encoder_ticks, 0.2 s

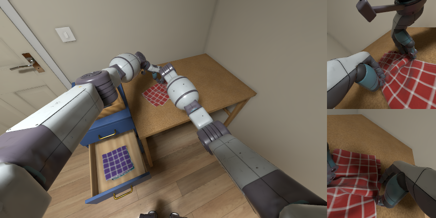R joints 61 0 -35 62 -6 -100 91, 841 -49 825, -3 13 -99, 42 -90 -13, 46, tips 21 25 153, 30 92 155, 6 91 154. L joints 86 11 -78 22 120 -54 -75, 949 80 849, 6 -13 -99, -41 90 -14, 0, tips 21 -53 151, 30 -69 154, 6 -66 153. Torso joints 525. Base. Head 3 52. Camera 155 5 1493, 62 4 -78, 6 -100 0
2738,2053,1650,2755,1985,910,3080,46,21,25,153,30,92,155,6,91,154,3026,2174,1159,2302,3418,1429,1191,0,21,-53,151,30,-69,154,6,-66,153,525,0,0,2048,2087,2636

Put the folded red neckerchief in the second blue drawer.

2740,2052,1632,2747,1967,909,3081,50,21,25,153,30,98,155,6,91,154,3027,2172,1159,2297,3418,1428,1189,0,24,-72,144,29,-54,148,7,-61,150,525,0,0,2048,2087,2635
